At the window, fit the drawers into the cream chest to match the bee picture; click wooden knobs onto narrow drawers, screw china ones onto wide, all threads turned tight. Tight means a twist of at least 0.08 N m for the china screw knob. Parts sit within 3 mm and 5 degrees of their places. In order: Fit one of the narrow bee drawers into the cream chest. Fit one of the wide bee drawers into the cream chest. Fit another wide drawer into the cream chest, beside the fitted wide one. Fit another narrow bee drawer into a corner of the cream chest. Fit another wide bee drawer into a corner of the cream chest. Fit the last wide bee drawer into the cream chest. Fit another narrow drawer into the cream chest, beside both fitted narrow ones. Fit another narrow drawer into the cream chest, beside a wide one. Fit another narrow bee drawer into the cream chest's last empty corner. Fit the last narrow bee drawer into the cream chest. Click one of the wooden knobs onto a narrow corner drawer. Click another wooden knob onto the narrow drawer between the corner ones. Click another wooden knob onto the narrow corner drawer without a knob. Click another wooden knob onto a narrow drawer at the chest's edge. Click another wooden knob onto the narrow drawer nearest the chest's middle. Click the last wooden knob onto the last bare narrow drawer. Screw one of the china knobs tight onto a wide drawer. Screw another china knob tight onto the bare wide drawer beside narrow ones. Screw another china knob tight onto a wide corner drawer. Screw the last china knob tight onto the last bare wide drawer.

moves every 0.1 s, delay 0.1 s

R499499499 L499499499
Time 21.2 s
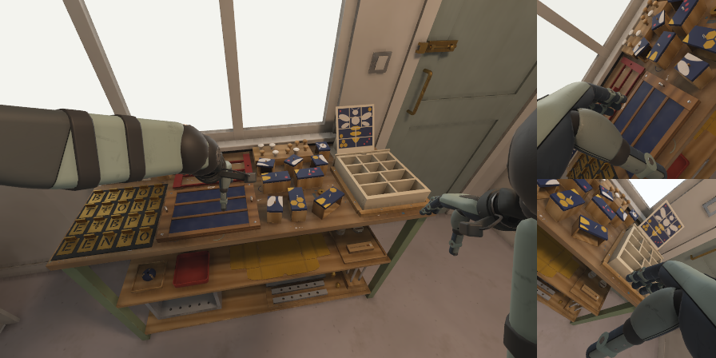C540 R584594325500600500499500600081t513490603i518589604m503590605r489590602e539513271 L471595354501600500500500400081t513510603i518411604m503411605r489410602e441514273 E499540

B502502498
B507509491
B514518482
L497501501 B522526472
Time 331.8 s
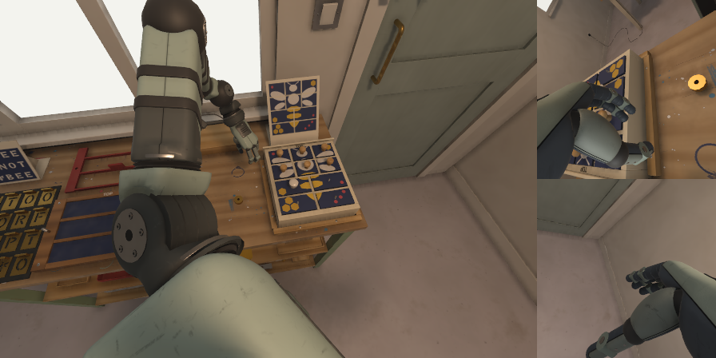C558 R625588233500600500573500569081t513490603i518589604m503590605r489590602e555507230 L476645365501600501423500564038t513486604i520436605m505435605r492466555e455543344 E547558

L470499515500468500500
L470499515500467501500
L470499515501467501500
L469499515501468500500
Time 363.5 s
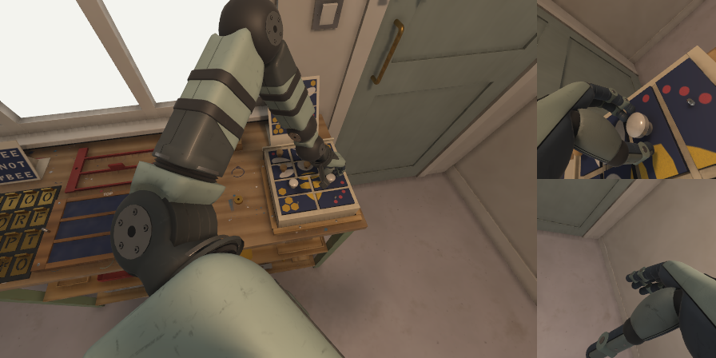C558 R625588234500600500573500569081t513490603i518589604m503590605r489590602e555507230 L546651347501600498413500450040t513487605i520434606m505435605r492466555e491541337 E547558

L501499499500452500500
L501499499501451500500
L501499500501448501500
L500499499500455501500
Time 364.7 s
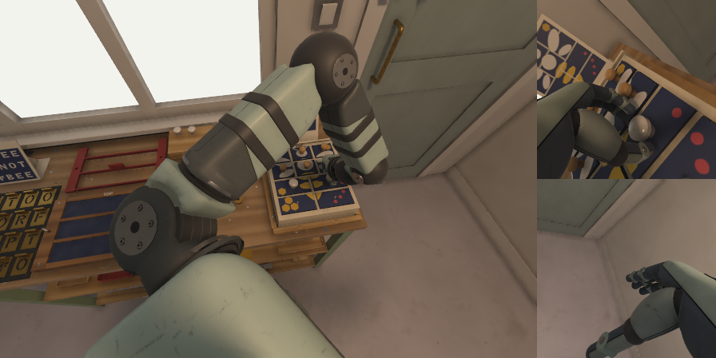C558 R625588234500600500573500569081t513490603i518589604m503590605r489590602e555507230 L546651347501600498505498400038t513486605i520435606m505435605r492466555e514546323 E547558

L500501499t499495500i500506500m500505500
Lt499496500i500505500m500505500
Lt501489497i499506498m500506498
L499501499500510500500t502476491i498512496m500512495r500500498
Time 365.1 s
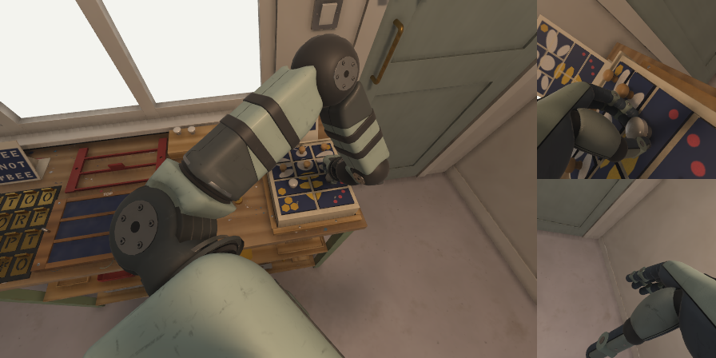C558 R625589234500600500573500569081t513490603i518589604m503590605r489590602e555507230 L546652347501600498505498400025t513480605i520443606m505442606r492466555e514547323 E547558

L499501500500530500500t503470487i498515494m500514493
L498501500500545499500t502474490i499513496m500512495r500500497
L497501500500551499500i499512496
L497501500500552499500t502476491r500500498
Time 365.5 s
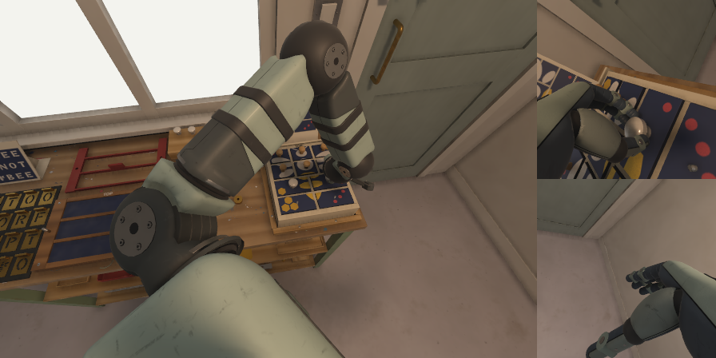C558 R625589234500600500573500569081t513490603i518589604m503590605r489590602e554507230 L546652347501600498469499405021t513478604i520445605m505444605r492466553e508543327 E547558

L498501500500552500500t502478492i498510497m499510496r500500498
L498501500500552500500t501480493i498509497r500500498
L499501501500552499500t501481494m500509497r500500498
L499501501500553499500t501482494r500500498
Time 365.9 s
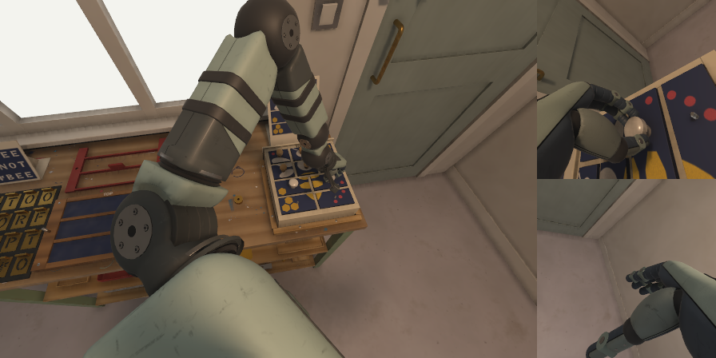C558 R625588234500600500573500569081t513490603i518589604m503590605r489590602e555507230 L547652347500600499413499450021t514477604i520445605m505444605r492466550e493541336 E547558

L499501500500553499500r500499498
L500501500500553499500
L500501500500553499500
L500501500500553499500
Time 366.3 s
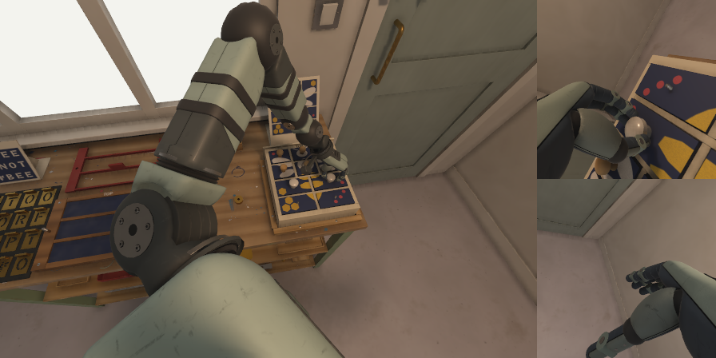C558 R625588234500600500573500569081t513490603i518589604m503590605r489590602e555507230 L547652347501600499403501522021t514478604i520445605m506444605r492465548e490546340 E547558

L500501499500553499500t500479493r500499499
L500500499500553500500
L501501499500553500500
L501501498500553500500
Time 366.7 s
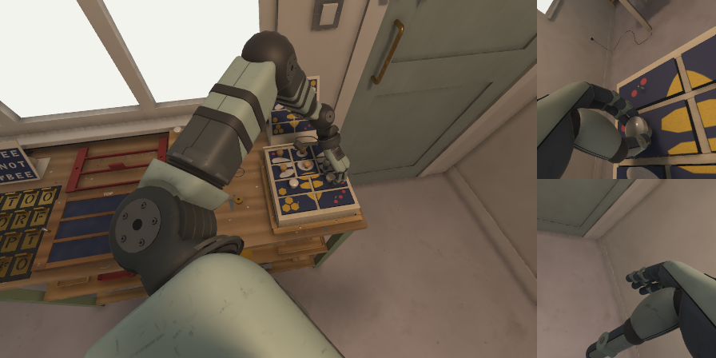C558 R625588234500600500573500569081t513490603i518589604m503590605r489590602e555507230 L546652347502600499444502583021t515478604i520445605m506444605r492465547e497556340 E547558

L501500498500553499500
L500500498500548499500
L500500497500537500500
L500500497501528500500
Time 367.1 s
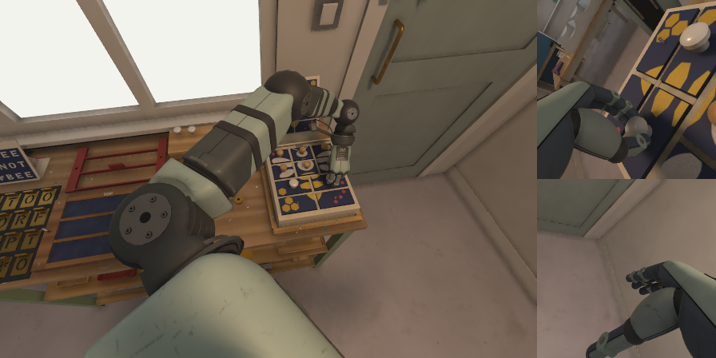C558 R625588233500600500573500569081t513490603i518589604m503590605r489590602e555507230 L546652347502600498513501599021t515478604i520444605m506444605r492464547e505570337 E547558

L500501497501525500500
L500500497500525500500
L500500497500525500500i498510497m499509496r500499500
L500500498500525500500
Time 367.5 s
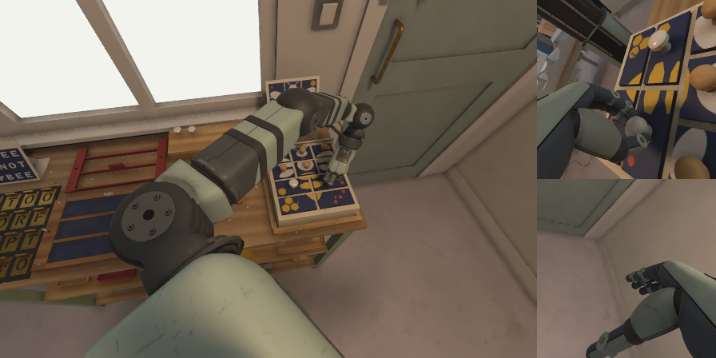C558 R625588233500600500573500569081t513490603i518589604m503590605r489590602e555507230 L546652347502600498549500587021t516478604i520444605m506444605r492464547e509575333 E547558

L499500498500525500500
L499500497500522500500t497479493i499512497m500509496
L499500497501516500500t497478492
L499500498501511500500
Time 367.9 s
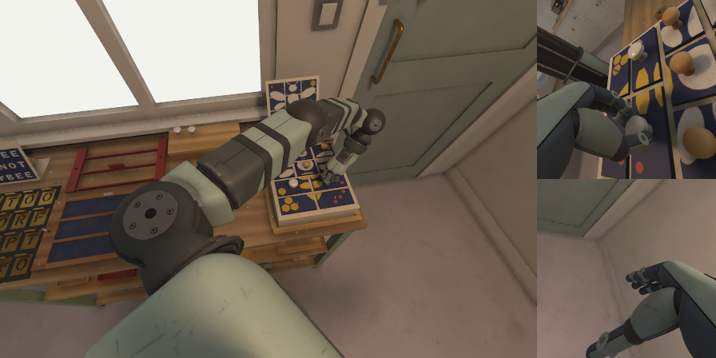C558 R625588233500600500573500569081t513490603i518589604m503590605r489590602e555507230 L546652347502600497575500566020t519477604i519444605m504445604r492463547e513578330 E547558

L499500498500509500500
L499501498500508501500t495480493
L499500498500508500500
L499500498500508500500t495481494i499511497m501508497
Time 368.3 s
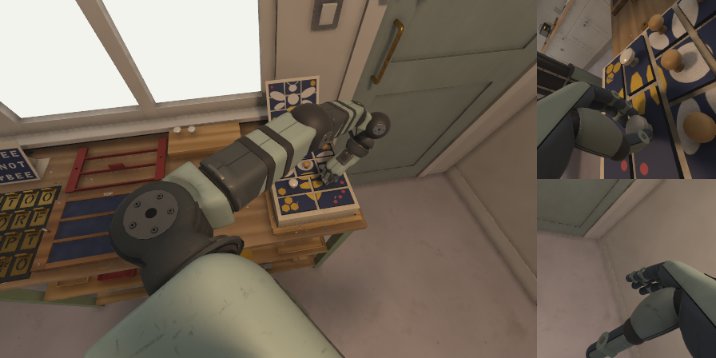C558 R625588233500600500573500569081t513490603i518589604m503590605r489590602e555507230 L546652347502600498583500555019t521476604i520444605m504445604r492463547e514579328 E547558

L499500498500509500500t495482494
L498500498501509500500i499510497
L498499499500499500500m500507497
L499499499
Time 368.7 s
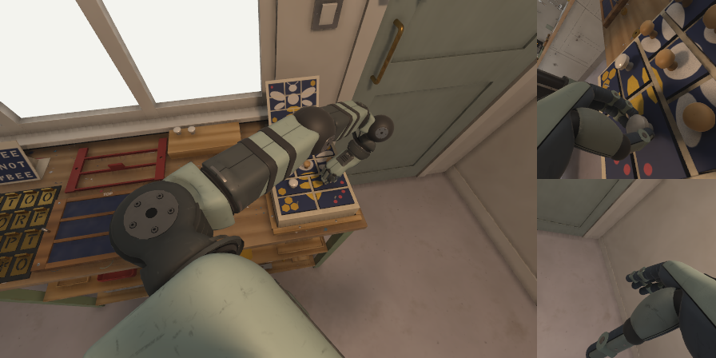C558 R625588233500600500573500569081t513490603i518589604m503590605r489590602e555507230 L546652347502600498589499545019t523476603i520444605m505446604r492463547e515580327 E547558

hold
hold
hold
Lt496486496i499508498m500506498
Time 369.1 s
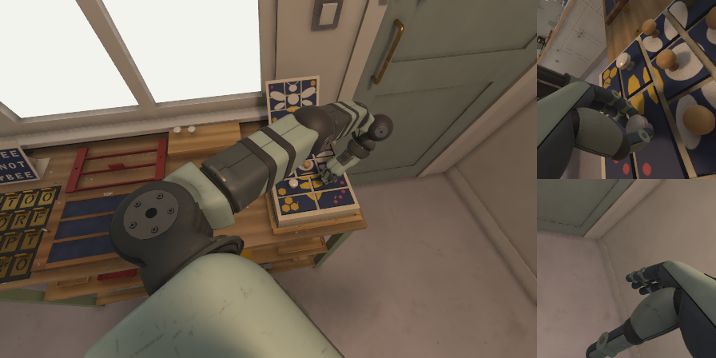C558 R625588233500600500573500569081t513490603i518589604m503590605r489590602e555507230 L546652347502600497587500549019t522476603i520443605m504445604r492463547e515579327 E547558

Lt498495499i499503499m500502499
Lt500501500i500499500m500499500
hold
Lt499501500m500499500
Lt499501500i500499500m500499500
Lt499503500i500498500m500497500
L498499499t496507500i500494500m500493500r500501502
Lt493508501i500494500r500501504
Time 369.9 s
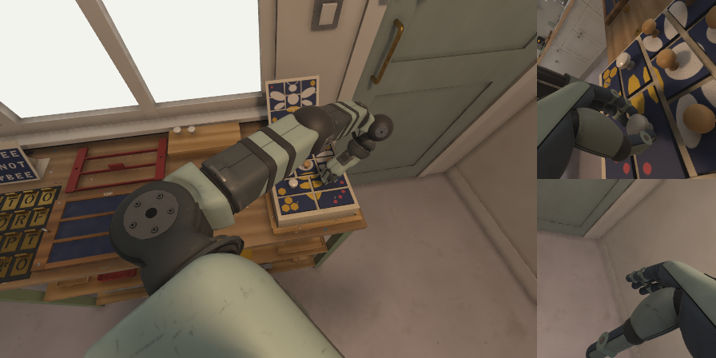C558 R625588233500600500573500569081t513490603i518589604m503590605r489590602e555507230 L546652347502600497588500548026t522480604i520440605m504442605r492463547e515579327 E547558

Lt493505501i500496500m501495501r500501504
Lt494502501r500501505
Lr500501504
Lt498500500r500501504
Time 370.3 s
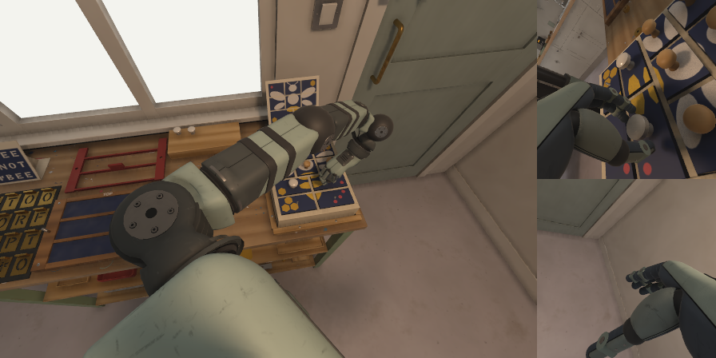C558 R625588233500600500573500569081t513490603i518589604m503590605r489590602e554507230 L546652347502600497588500548038t515486605i520435605m505436606r492465553e515579327 E547558

hold
Lt499500500
hold
L498497499500499500500
L495487501500496500500
L489476503500491500500
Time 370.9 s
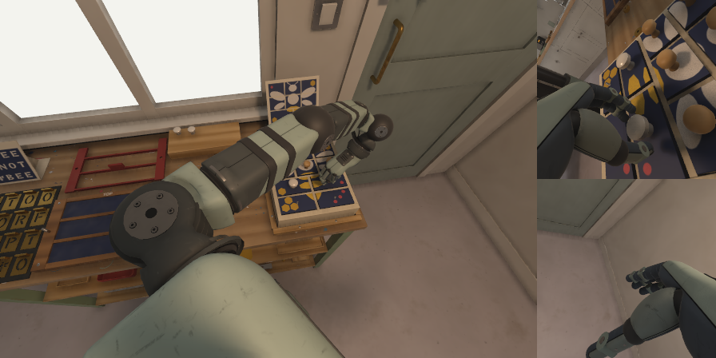C558 R625588233500600500573500569081t513490603i518589604m503590605r489590602e554507230 L546652347502600497587500549038t513486605i520435605m505436606r492466556e515579327 E547558

L477480509500483500500
L465491515500477500500
L459499518500473500500
L460500518500471500500
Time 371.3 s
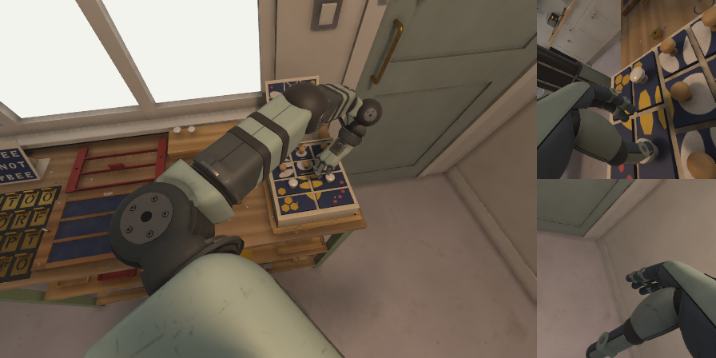C558 R625589233500600500573500569081t513490603i518589604m503590605r489590602e554507230 L538645351502600498575500567038t513486605i520435605m505436606r492466556e509570333 E547558

L462499517501469500500
L464499516501469500500
L464499515500468500500
L465499514500467501500
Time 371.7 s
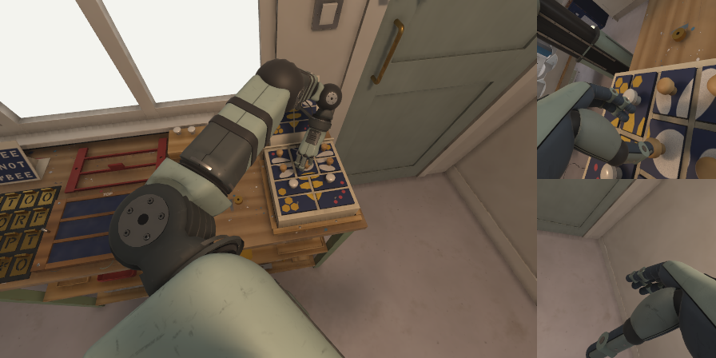C558 R625588233500600500573500569081t513490603i518589604m503590605r489590602e555507229 L523645359503600500540499592038t513486605i520435605m505436606r492466556e498564340 E547558

L466499514500467501500
L467500514500466500500
L468500514500466500500
L469499513501466500500
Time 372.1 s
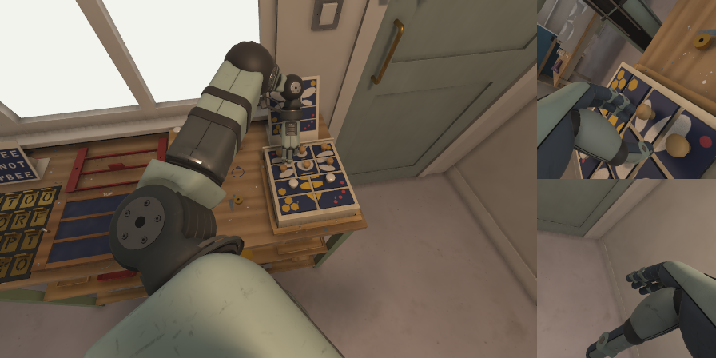C558 R625588233500600500573500569081t513490603i518589604m503590605r489590602e555507230 L509645366502600500493500600038t513486605i520435605m505436606r492466556e485560345 E547558

L469499513501466500500
L470498513500465500500
L470499513500465500500
L470499513500465500500
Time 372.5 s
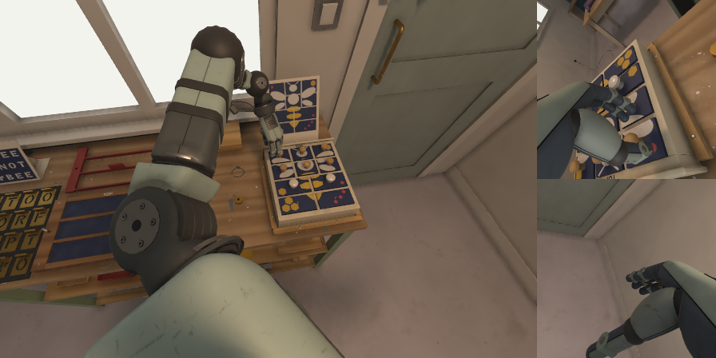C558 R625588233500600500573500569081t513490603i518589604m503590605r489590602e555507230 L497645372502600501446500584038t513486605i520435605m505436606r492466556e472555348 E547558

L470499513501465500500
L471499513501465501500
L471499513500465501500
L471499513500465500500
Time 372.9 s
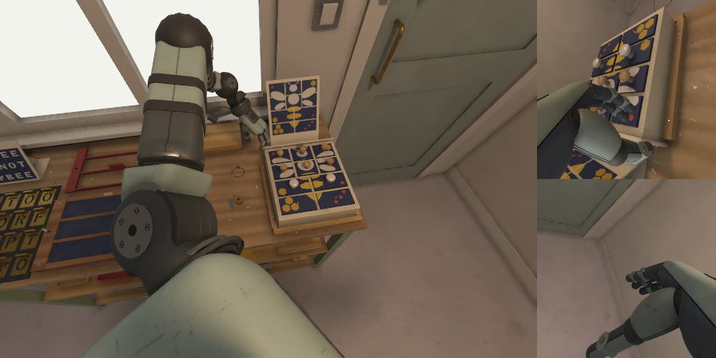C558 R625588233500600500573500569081t513490603i518589604m503590605r489590602e555507230 L485646378501600502412500547038t513486605i520435605m505436606r492466556e460550347 E547558

L470499513501465500500
L470499513501465500500
L470498513500465500500
L470498513500465500500
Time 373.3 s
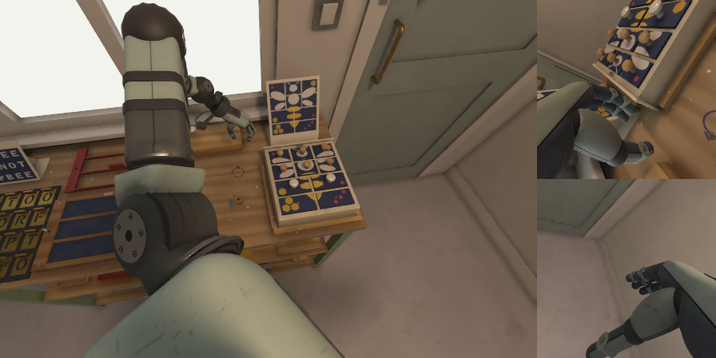C558 R625588233500600500573500569081t513490603i518589604m503590605r489590602e555507230 L473646384500600501400500498038t513486605i520435605m505436606r492466556e450546345 E547558

L470499513501465500500
L470499513501465500500
L469499513500466500500
L468498514500466500500
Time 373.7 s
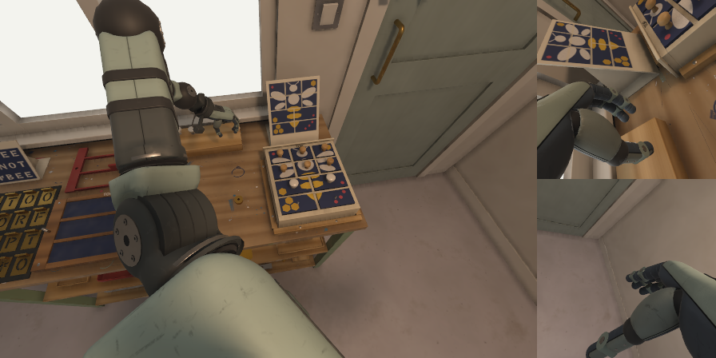C558 R625588234500600500573500569081t513490603i518589604m503590605r489590602e556507230 L460646390500600501414500450038t513486605i520435605m505436606r492466556e444543342 E547558

L468499515501466500500
L468499515501467500500
L466499515501468500500
L465498515501468500500
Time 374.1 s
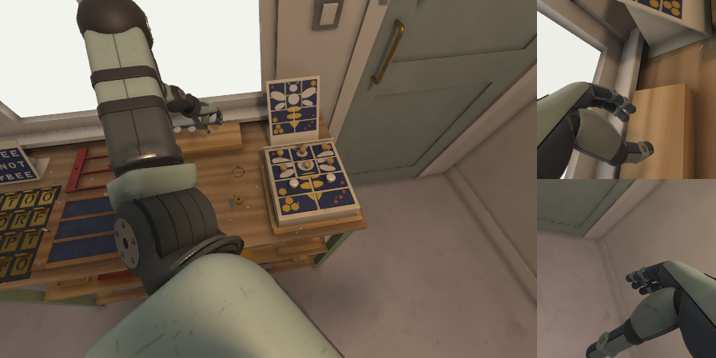C558 R625588234500600500573500569081t513490603i518589604m503590605r489590602e556507230 L446646398500600500452500412038t513486605i520435605m505436606r492466556e440541340 E547558

L465498516501469500500
L464499517500470500500
L464501517500472500500
L465505515501474500500
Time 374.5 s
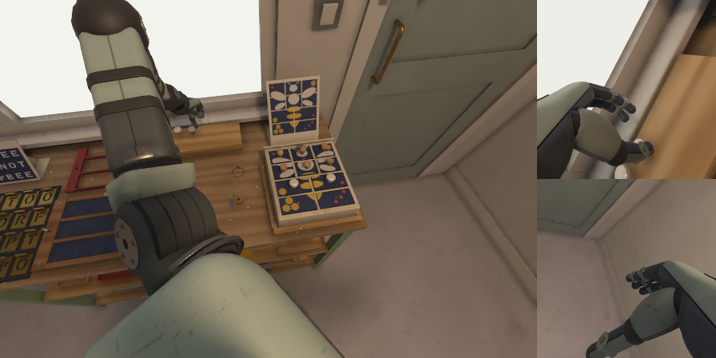C558 R625588234500600500573500569081t513490603i518589604m503590605r489590602e556507230 L433646405500600500489500401038t513486605i520435605m505436606r492466556e439542340 E547558

L477511510501479500500
L490518503500485501500e495517504
L499513499500492501500e497512503
L500505498
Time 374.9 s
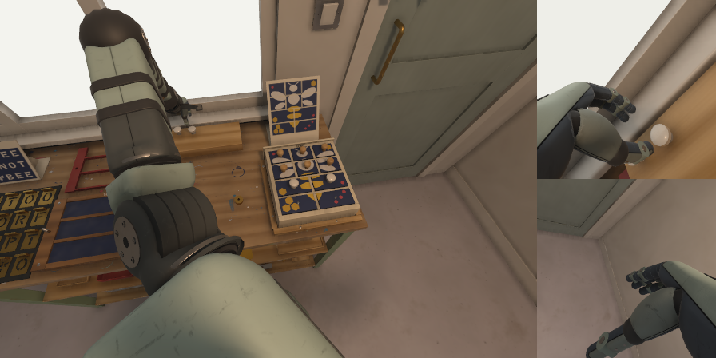C558 R625588234500600500573500569081t513490603i518589604m503590605r489590602e556507230 L423651409501600500520500402038t513486605i520435605m505436606r492466556e437548341 E547558

hold
hold
hold
hold
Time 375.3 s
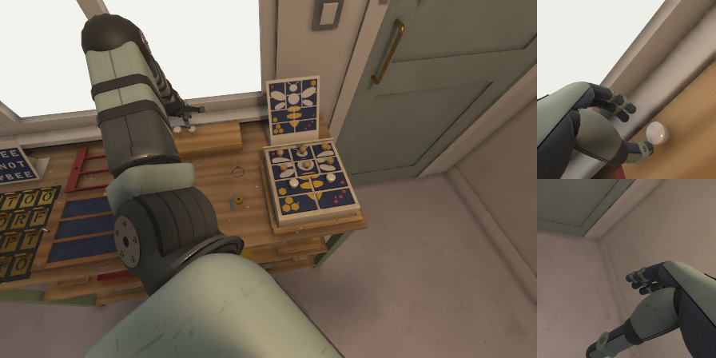C558 R625588233500600500573500569081t513490603i518589604m503590605r489590602e556507230 L423652409500600500523500403038t513486605i520435605m505436606r492466556e437549342 E547558

L501498498
hold
L501498498
hold
hold
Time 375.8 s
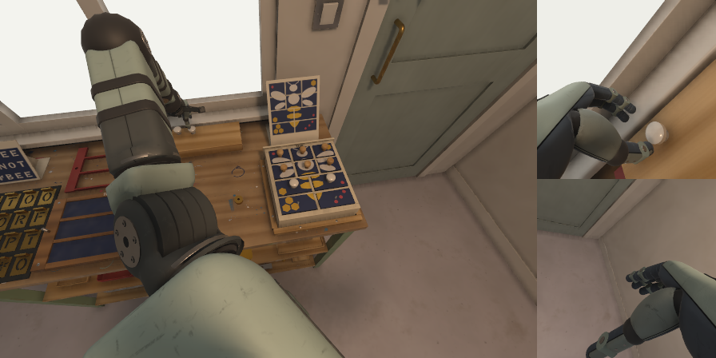C558 R625588234500600500573500569081t513490603i518589604m503590605r489590602e556507230 L423652409500600500522500403038t513486605i520435605m505436606r492466556e437549342 E547558

L501510499i499501500
L502520499
L501523498
L500519499
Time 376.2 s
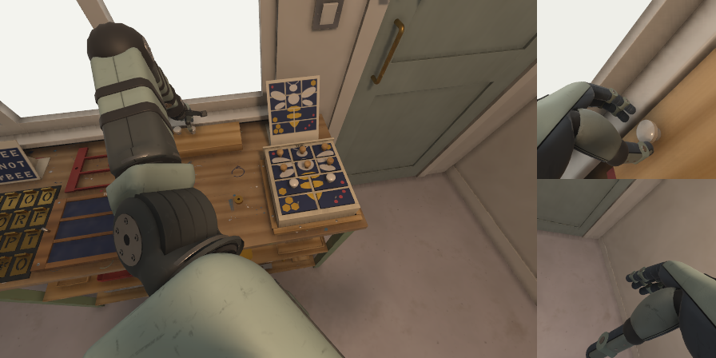C558 R625588234500600500573500569081t513490603i518589604m503590605r489590602e555507230 L424658409500600500522500403038t513486605i520436605m505436606r492466556e436552343 E547558

L500510499
L500502498
hold
hold
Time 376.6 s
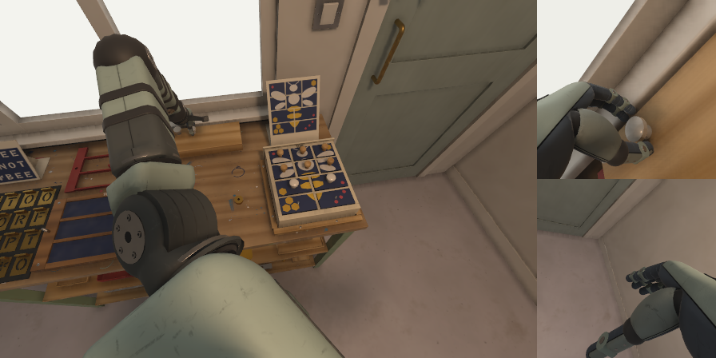C558 R625588233500600500573500569081t513490603i518589604m503590605r489590602e556507230 L424662409500600500523500403037t513486605i520436605m505436606r492466556e435557343 E547558

hold
hold
Lt500496500i500504500m500504500
Lt500495500i500505500m500506500
Lt500495500i500505500
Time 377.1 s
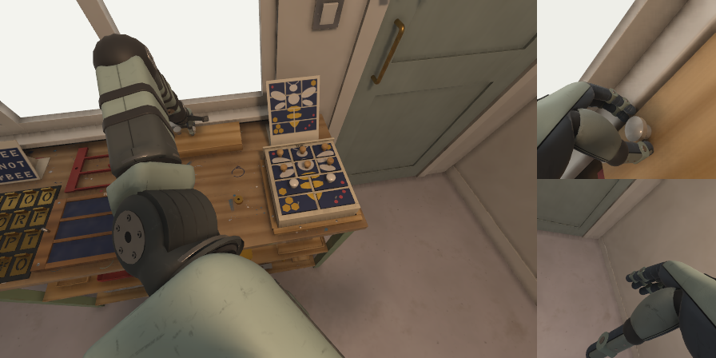C558 R625588233500600500573500569081t513490603i518589604m503590605r489590602e556507230 L424662409500600500522500403036t513485605i520437606m505436606r492466556e435557343 E547558

Lt500495500i500505500m500505500
L500499499t500496499i500502499m500503499
Lt501486496i500507498m500508497r500500498
Lt501482495i499508498m500509497
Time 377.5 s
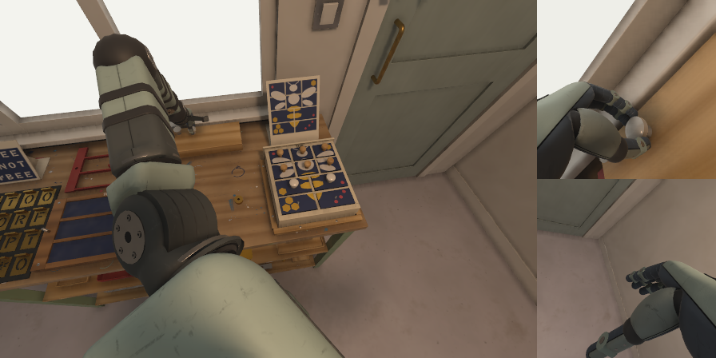C558 R625588233500600500573500569081t513490603i518589604m503590605r489590602e556507230 L424662409500600500522500403025t513480605i520443605m505442606r492466556e435557343 E547558

Lt501482495i499509498m500509497r500500497
Lt501482495i499509498m500510497
Lt501484495i499508498m500509497r500500498
Lt501486496i499507498m500508497r500500498
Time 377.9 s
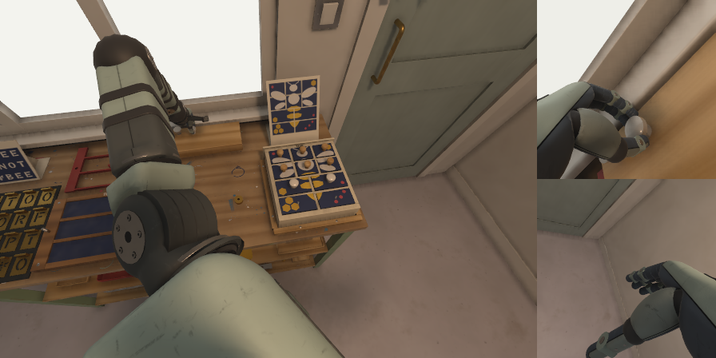C558 R625588233500600500573500569081t513490603i518589604m503590605r489590602e556507230 L424662409500600500522500403021t513478604i520444605m505443605r492466553e435557343 E547558

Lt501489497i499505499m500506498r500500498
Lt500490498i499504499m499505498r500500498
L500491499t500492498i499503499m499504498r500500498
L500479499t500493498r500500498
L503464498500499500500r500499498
